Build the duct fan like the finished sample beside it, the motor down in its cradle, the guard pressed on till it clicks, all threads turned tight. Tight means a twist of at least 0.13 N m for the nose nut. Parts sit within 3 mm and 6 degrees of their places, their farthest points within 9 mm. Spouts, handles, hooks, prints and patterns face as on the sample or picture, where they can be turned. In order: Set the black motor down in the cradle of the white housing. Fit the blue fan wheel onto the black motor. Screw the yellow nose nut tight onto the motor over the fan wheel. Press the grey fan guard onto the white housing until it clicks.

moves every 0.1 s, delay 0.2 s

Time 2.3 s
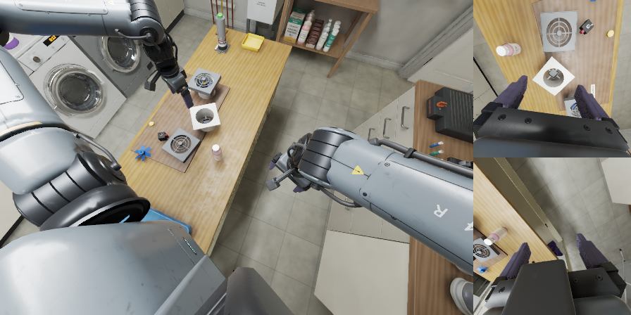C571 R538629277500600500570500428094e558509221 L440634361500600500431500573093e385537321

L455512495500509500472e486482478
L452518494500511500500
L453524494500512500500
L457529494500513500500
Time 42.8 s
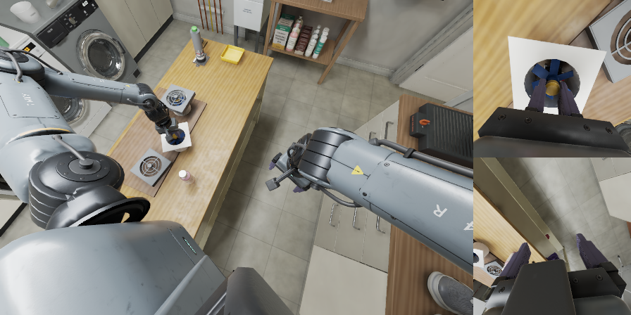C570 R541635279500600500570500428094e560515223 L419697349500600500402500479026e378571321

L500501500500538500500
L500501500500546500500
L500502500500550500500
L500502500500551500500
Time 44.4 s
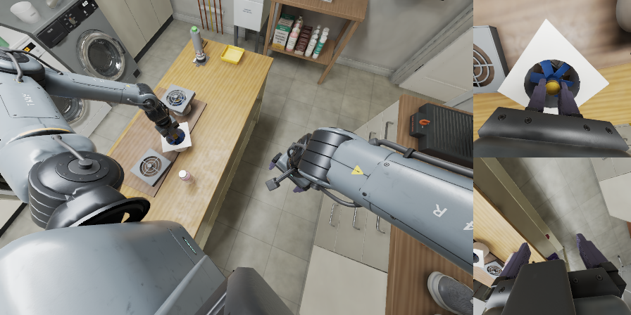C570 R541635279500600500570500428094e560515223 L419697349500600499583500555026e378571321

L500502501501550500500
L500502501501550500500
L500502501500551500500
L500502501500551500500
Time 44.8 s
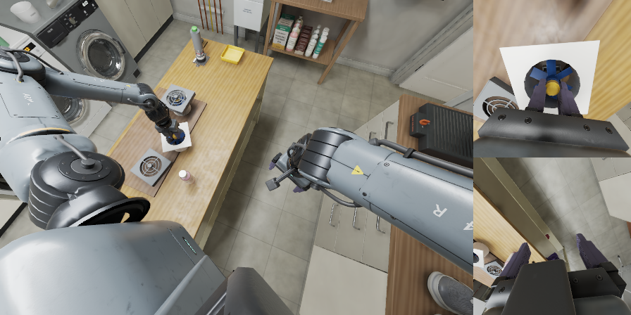C570 R541635279500600500570500428094e561515223 L419697348500600500598500481026e378571321

L500502501501550500500
L500502501501550500500
L500502501500551500500
L500502501500551500500
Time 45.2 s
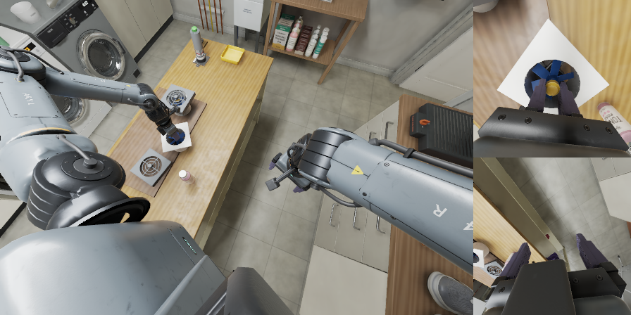C570 R541635279500600500570500428094e561515223 L419697348500600500558500418026e379571321

L500502500500551500500
L500501500500548500511
L500501500500538500500
L500501500500525500500
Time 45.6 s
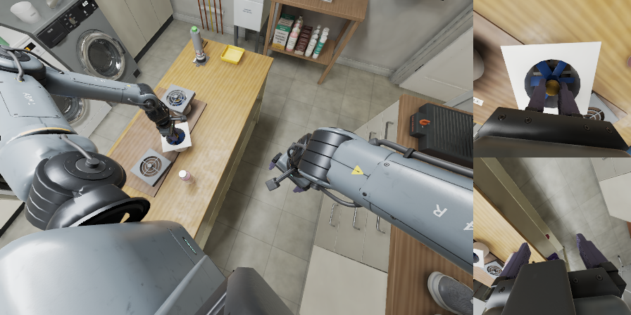C570 R541635279500600500570500428094e561515223 L419697349500600500484500401026e379571321

L500501500500513500500
hold
hold
hold
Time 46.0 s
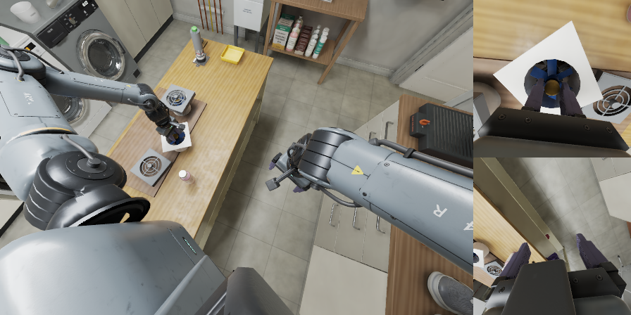C570 R541635279500600500570500428094e560515223 L419697349500600500453500412037e379571321

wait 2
L500500500500486500500
L500500500500471500500
L500500500500459500500
L500500500500451500500
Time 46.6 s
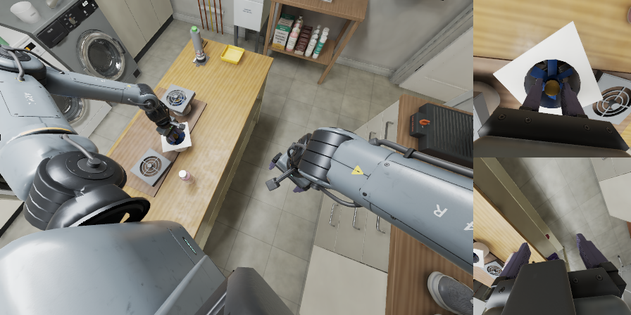C570 R541635279500600500570500428094e560515223 L419697349500600500473500404037e379571321

L500500500500447500500
L500500500500447500500
L500500500500447500500
L500499500500446500500
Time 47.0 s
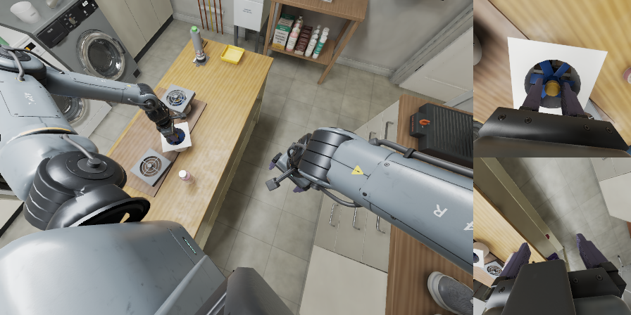C570 R541635279500600500570500428094e560515223 L419697349500600500540500408037e379571321

L500499500500446500500
L500500500500446500500
L500500500500446500500
L500500500500447500500
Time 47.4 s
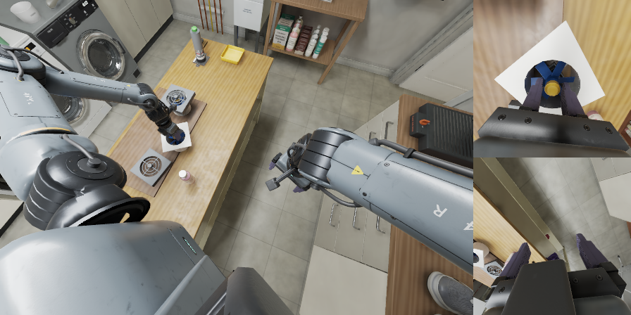C570 R541635279500600500570500428094e560515223 L419697349500600500597500476037e379571321

L500500500500447500500
L500500500500446500500
L500500500500446500500
L500500500500447500500
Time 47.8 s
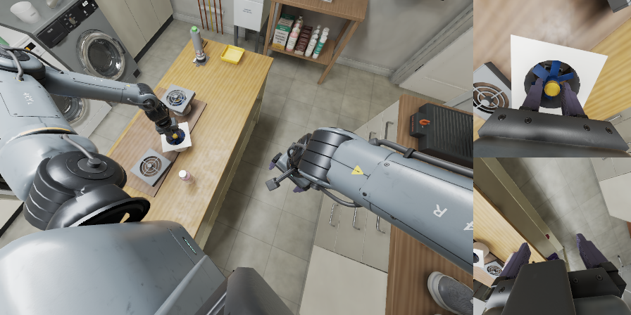C570 R541635279500600500570500428094e560515223 L419697349500600500589500546037e379570321

L500500500500447500500
L500500500500446500500
L500500500500446500500
L500500500500447500500
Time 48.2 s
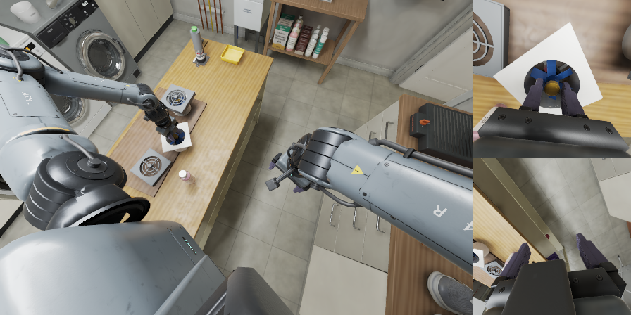C570 R541635279500600500570500428094e560515223 L419697349500600500527500596037e379570321

L500500500499447500500
L501500500499446500500
L501500500500446500500
L500500500500446500500
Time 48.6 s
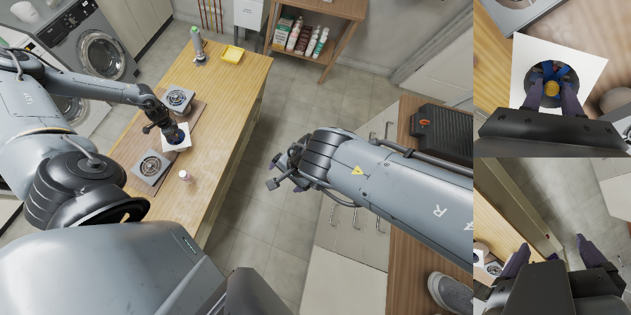C570 R541635279500600500570500428094e560515223 L419697349500600500448500586037e379571321

L499500500500446500500
L500500500500450500463
L500500500500466500500
L500500500500483500500
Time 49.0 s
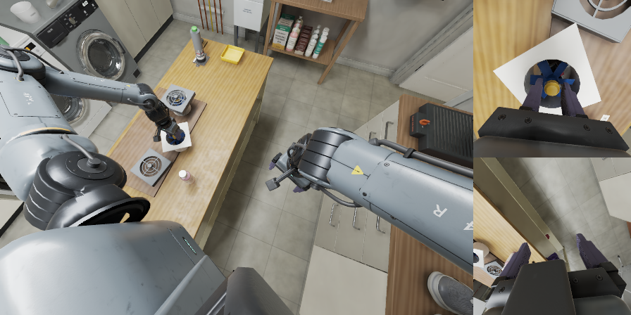C570 R541635279500600500570500428094e560515223 L419697349500600500402500521037e379571321

L500500500500493500500
hold
hold
hold
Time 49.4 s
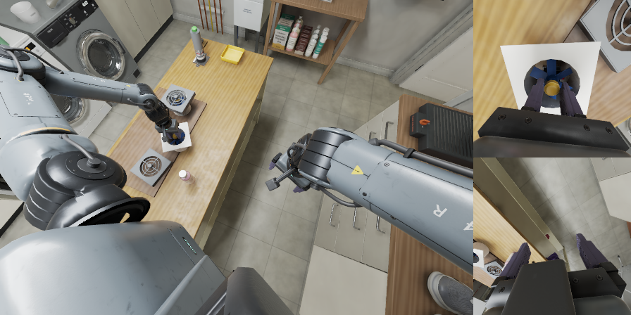C570 R541635279500600500570500428094e560515223 L419697349500600500400500496028e379571321

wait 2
L500500500500513500500
L500500500500527500500
L500501500500538500500
L500501500500547500500
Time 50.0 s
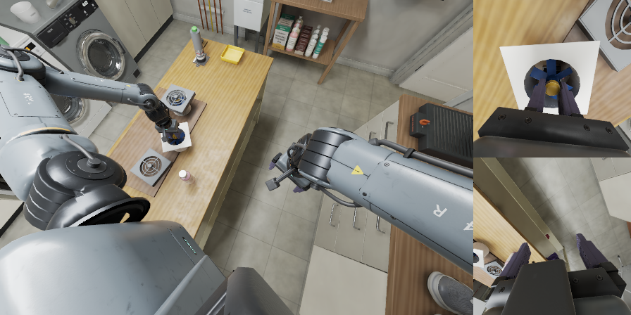C570 R541635279500600500570500428094e560515223 L419697349500600500401500516027e379571321

L500501500500550500500
L500501500500550500500
L500501500500550500500
L500502500500551500500
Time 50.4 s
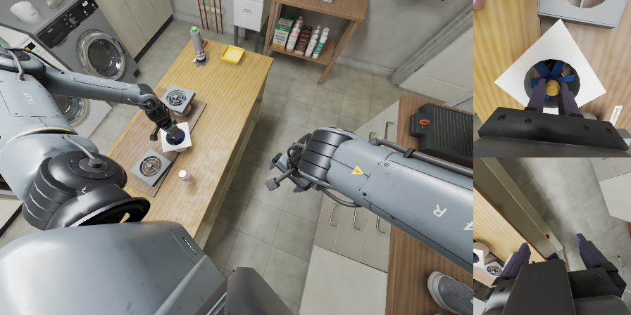C570 R541635279500600500570500428094e560515223 L419697349500600500430500572027e379571321

L499502500500551500500
L499502500500550500500
L499502500500550500500
L500502500500551500500
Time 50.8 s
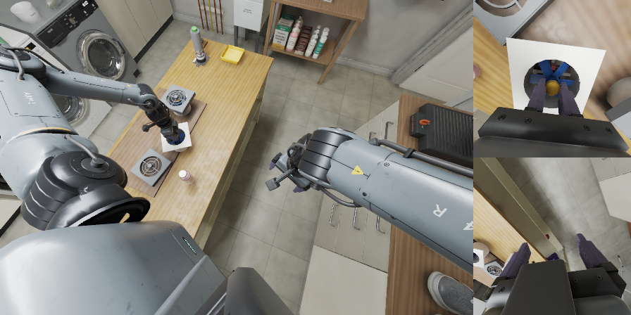C570 R541635279500600500570500428094e561515223 L419697349500600500500500600027e379570321

L500502500500551500500
L499502500500550500500
L499502500500550500500
L499502500501551500500
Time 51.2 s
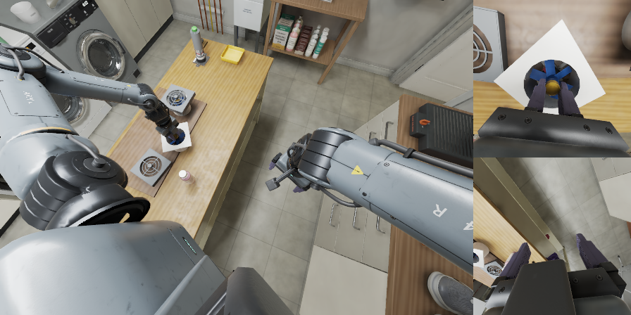C570 R541635279500600500570500428094e561515223 L419697349500600500570500571027e379570322

L500502500501551500500
L500502501500550501500
L500502501500550501500
L499502500501550500500
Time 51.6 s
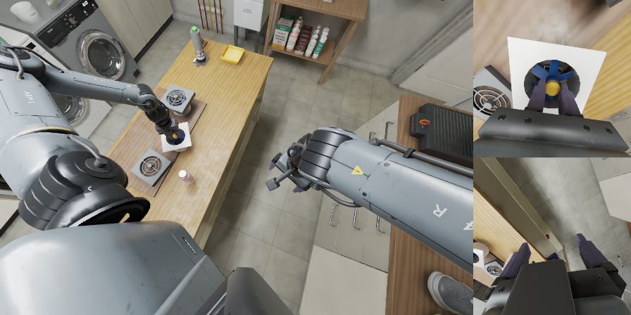C570 R541635279500600500570500428094e561515223 L419697349500600500600500502027e380570322

L499502500501551500500
L500502501500551500500
L500502501500550500500
L500502500501550500500
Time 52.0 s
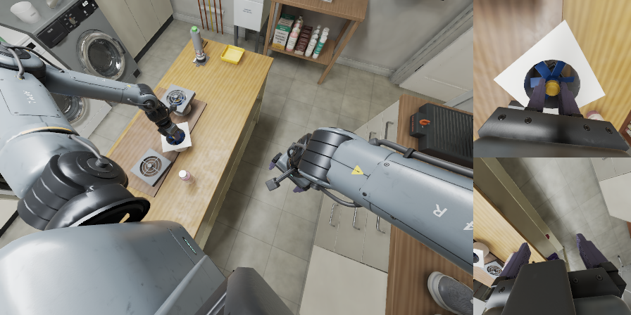C570 R541635279500600500570500428094e561515223 L419697349500600500573500432027e380570322

L500502500501551500500
L500502501500551500500
L500501501500550500500
L500501500501548500510
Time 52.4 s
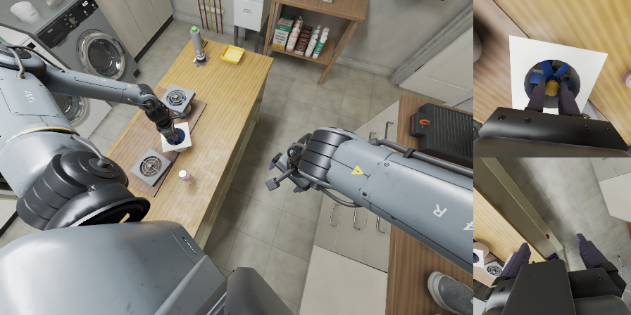C570 R541635279500600500570500428094e561515223 L419697349500600500505500400027e380570322

L500500500501538500500
L500500500500525500500
L500500500500513500500
hold
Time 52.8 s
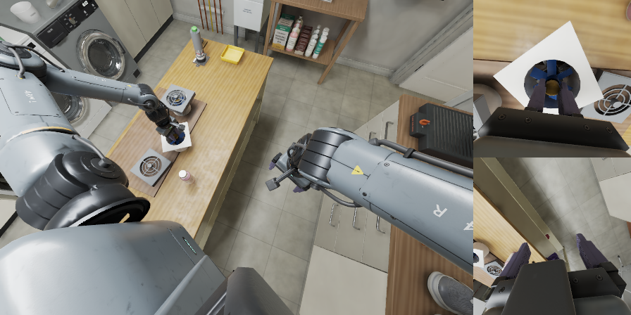C570 R541635279500600500570500428094e560515223 L419697349500600500444500417029e380569322

hold
hold
hold
L500500500500486500500
L500500500500471500500
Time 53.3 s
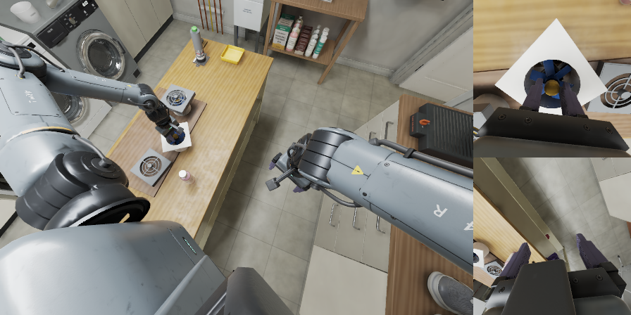C570 R541635279500600500570500428094e560515223 L419697349500600500441500419037e380569322

L500500500500460500500
L500500500500452500500
L500500501500448500500
L500500501500447500500
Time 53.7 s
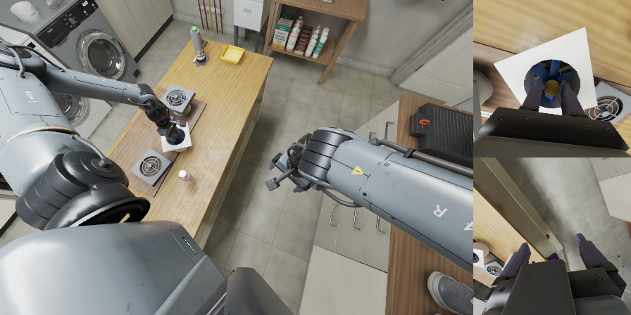C570 R541635279500600500570500428094e560515223 L419697349500600500502500400037e380569322

L500500500500447500500
L500500500500447500500
L500500500500447500500
L500500500500447500500
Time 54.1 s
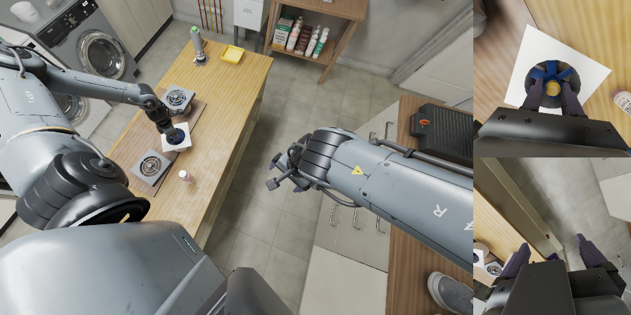C570 R541635279500600500570500428094e560515223 L419697349500600500574500432037e380570322

L500500500500447500500
L500500500500447500500
L500500500500447500500
L500500500500446500500
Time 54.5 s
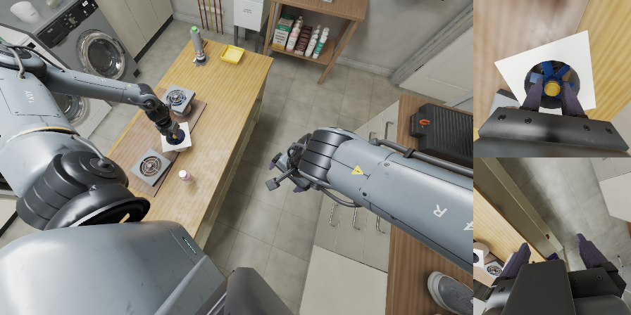C570 R541635279500600500570500428094e560515223 L419697349500600500600500497037e380570322

L500500500500447500500
L500500500500447500500
L500500500500447500500
L500500500500447500500
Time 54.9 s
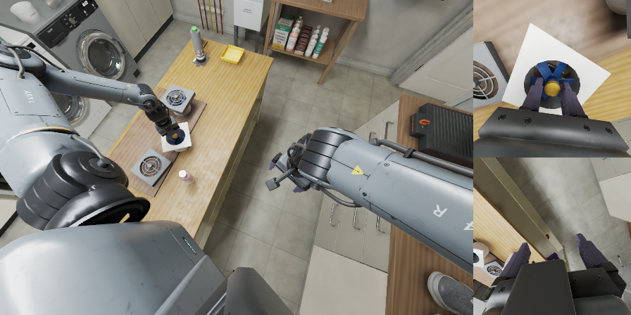C570 R541635279500600500570500428094e560515223 L419697349500600500571500571037e380569322

L500500500500447500500
L500500500500447500500
L500500500500447500500
L500500499499447500500
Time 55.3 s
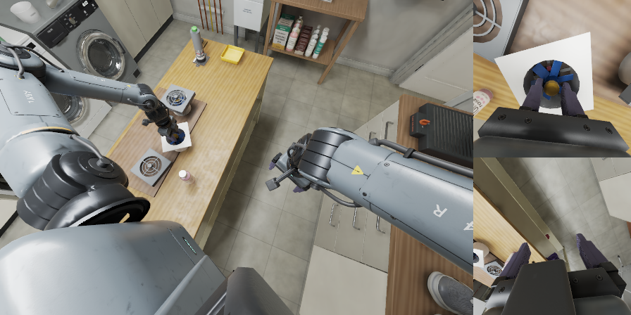C570 R541635279500600500570500428094e560515223 L419697349500600501498499600037e380569322

L500501499499447500500
L500500500500447500500
L500500501500447500500
L500500501500447500500
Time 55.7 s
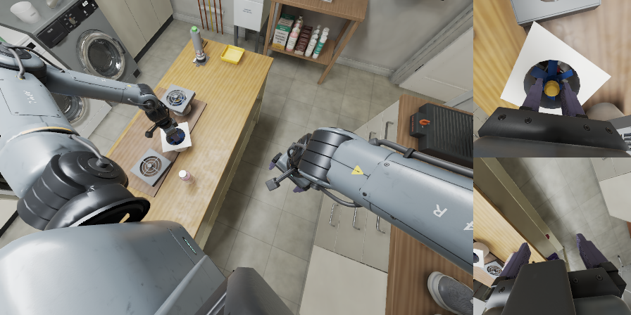C570 R541635279500600500570500428094e560515223 L419697349500600500426500567037e380570322

L500500500500447500500
L500500499500450500463
L500500500500466500500
L500500500500483500500
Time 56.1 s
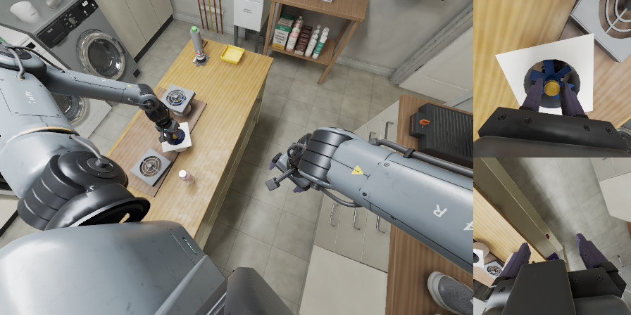C570 R541635279500600500570500428094e560515223 L419697349500600500400500494037e380570322

L500500500500493500500
hold
hold
hold
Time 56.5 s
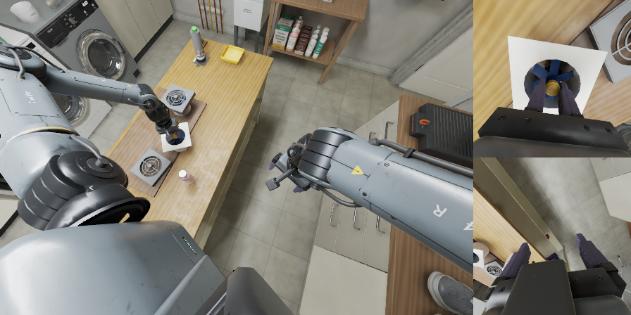C570 R541635279500600500570500428094e560515223 L419697349500600500402500478027e380570322

hold
L500500500500514500500
L500501500500528500500
L500501500500540500500
L500501500500548500500
L500502500500551500500
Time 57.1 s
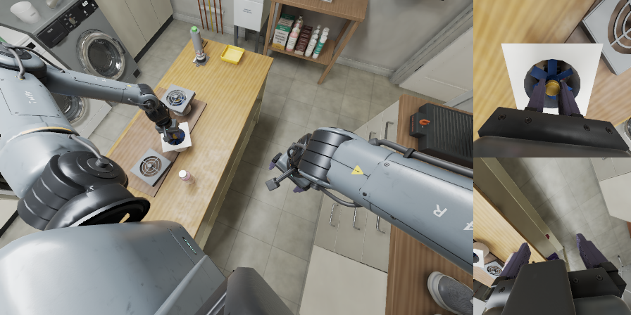C570 R541635279500600500570500428094e560515223 L419697349500600500400500507027e380570322

L499502500500552500500
L499502500500553500500
L499502500500553500500
L499502500500552500500
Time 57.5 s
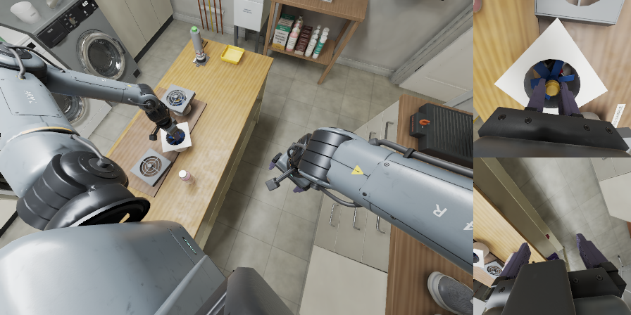C570 R541635279500600500570500428094e561515223 L419697349500600500434500575027e380570322

L499502500500552500500
L499502500501552500500
L499502500501552500500
L499502500500553501500
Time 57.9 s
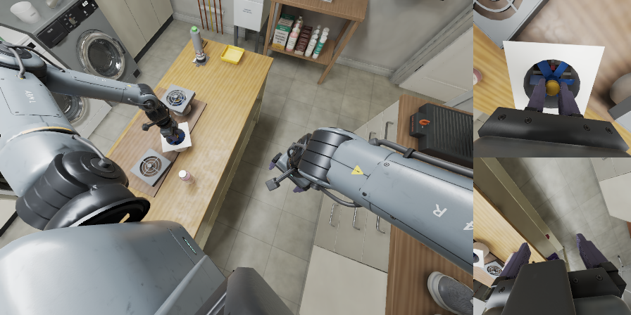C570 R541635279500600500570500428094e560515223 L419697349500600500508500600027e380569322

L499502501500553501500
L499502501500552500500
L499502501501552500500e498503499
L499502500501552500500
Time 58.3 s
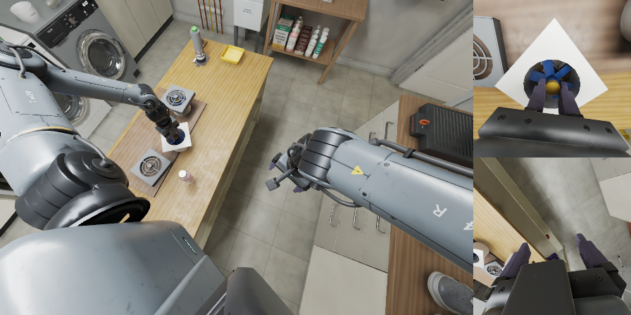C570 R541635279500600500570500428094e560515223 L419697349500600499583500556027e380569322

L500502501501552500500
L500502501500553500500
L500502501500553500500
L500502501501552500500
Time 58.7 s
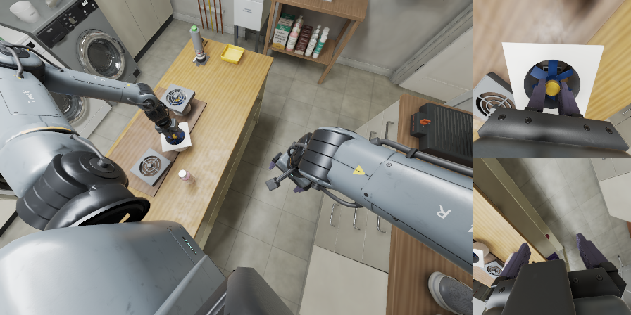C570 R540628281500600500570500429094e559508225 L417691350500600499600500490027e378563323

L500502501501552500500
L500502501501553500500
L500502501501553500500
L500502501500552500500
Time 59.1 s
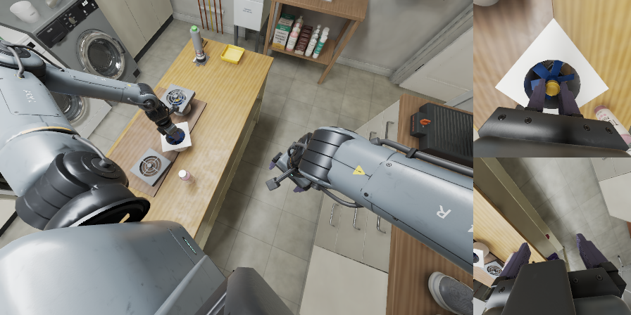C570 R540628281500600500570500429094e559508225 L417691350500600500562500422027e378563323

L500502501500552500500
L500502500501552500500
L500501500501550500510
L500501500500539500500
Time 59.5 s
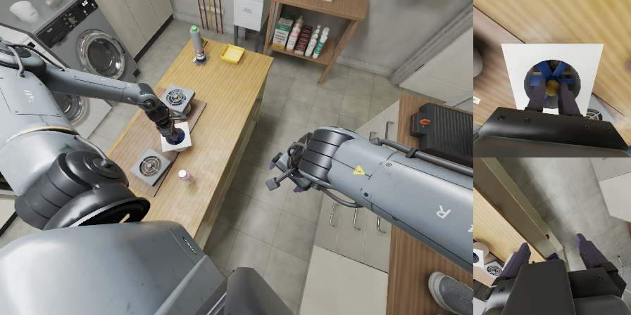C570 R540628281500600500570500429094e559508225 L417691350500600500488500401027e379563324

L500501500500526500500
L500500500500513500500
L501500501500504500500
hold
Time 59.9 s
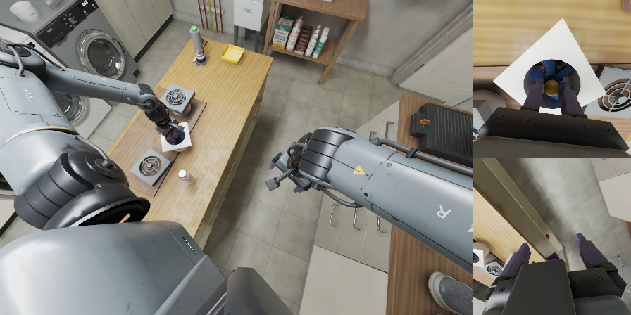C570 R540628281500600500570500429094e559508225 L417691350500600500439500420037e379562324

L500500500
hold
hold
hold
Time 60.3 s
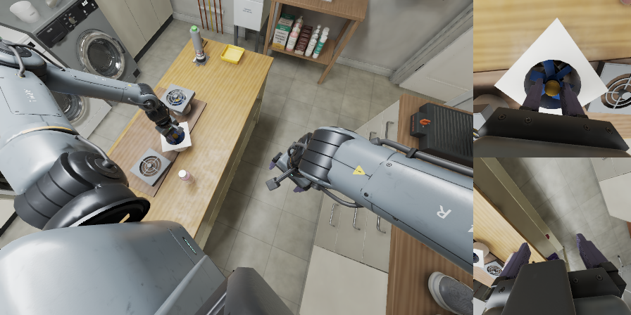C570 R540628281500600500570500429094e559508225 L417691350500600500439500421037e379563324

L500500500500486500500
L500500500500471500500
L500500500500460500500
L500500500500452500500
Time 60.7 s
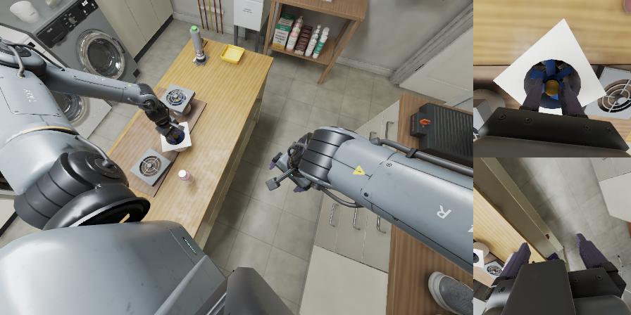C570 R540628281500600500570500429094e559508225 L417691350500600500458500409037e379563324

L500500500500448500500
L500500500500447500500
L500500500500447500500
L500500500500447500500
